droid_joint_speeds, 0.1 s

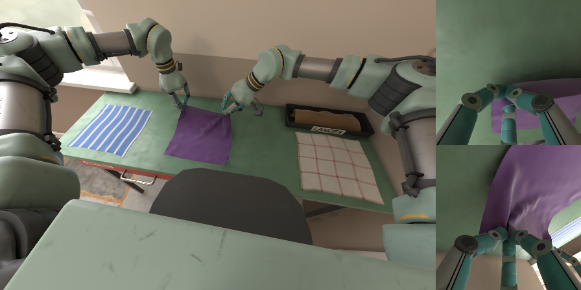R joints 95 19 -101 86 -85 61 114, 538 57 831, 0 54 -84, -31 80 51, 0, tips 0 -10 148, 3 5 149, -6 4 148. L joints 102 44 -105 91 -103 93 -43, 536 238 833, -1 -14 -99, 50 -86 12, 0, tips 0 2 147, 5 -5 148, -9 -4 148. Torso joints 219. Base. Head 10 56. Camera 96 13 1242, 55 10 -83, 17 -99 0

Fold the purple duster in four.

[-0.19, -0.19, 0.02, -0.59, 0.10, 0.10, -0.48, 0.65, 0.000, 0.000, 0.000, 0.000, 0.000, 0.000, 0.000, 0.000, 0.000, -0.19, -0.23, -0.01, -0.52, 0.04, -0.10, -0.26, 0.64, 0.000, 0.000, 0.000, 0.000, 0.000, 0.000, 0.000, 0.000, 0.000, 0.000, 0.000, 0.000, 0.00, 0.00, 0.00]
